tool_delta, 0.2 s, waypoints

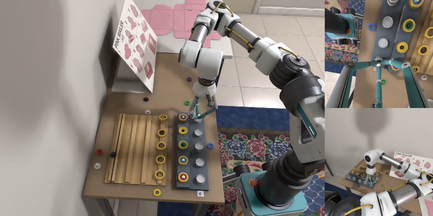R 166 851 633, 0 100 0, -93 0 36, 12, tips 0 -12 199, 11 7 200, -11 6 200. Camera 907, 1 79 62, 100 -2 0

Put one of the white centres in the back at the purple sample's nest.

R499499513500500500488t500508498i489494496m510494496
